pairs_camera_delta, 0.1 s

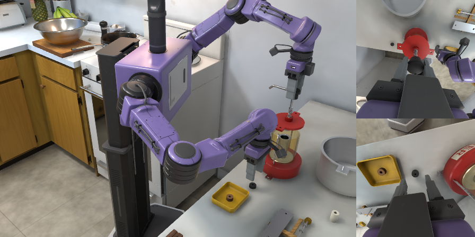R 266 187 1198, 0 86 51, 65 -39 66, 50. L 391 -87 1168, 0 86 51, -65 39 -65, 40. Base. Camera 1662, 0 -86 -51

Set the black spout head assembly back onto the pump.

R: position x=-1 y=+10 z=+6 rotation rx=+0.0 ry=+0.0 rz=-0.1 grip=-10 | L: position x=-1 y=+5 z=+3 grip=-10 | base forward=+0 left=+0 turn_left=+0.0
